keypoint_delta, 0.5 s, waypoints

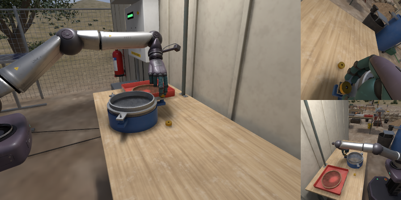R 39 250 697, 0 100 -1, 9 -1 -100, 29, tips 12 24 124, 25 67 125, 6 70 126, -10 42 57, -22 41 51. Base. Camera 1162, -2 39 92, 100 4 0

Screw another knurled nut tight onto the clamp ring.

R505482475471499497529500504t502497500i499505500m500503500r500498508l501497507 B500500500
